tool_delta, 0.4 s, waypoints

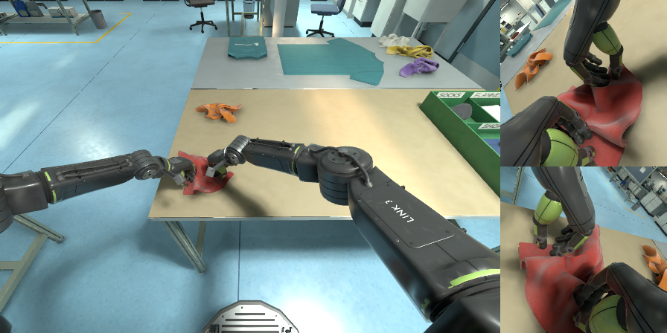R -113 621 478, 0 100 -1, -73 0 68, 3, tips 15 38 123, 21 57 124, 4 55 124, -12 53 122, -28 55 109. L -227 624 451, 0 100 0, -45 0 -89, 8, tips 15 -35 124, 21 -58 125, 4 -58 125, -13 -59 122, -28 -61 109. Base. Head 0 50. Camera 1441, 0 77 64, 100 0 0

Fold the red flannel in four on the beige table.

R496485504500500509498t501501500i500498500m500500501r500500500l500501500 L506503504499500500503t500500500i500497501m500499501r500500500l500500500 B500500500
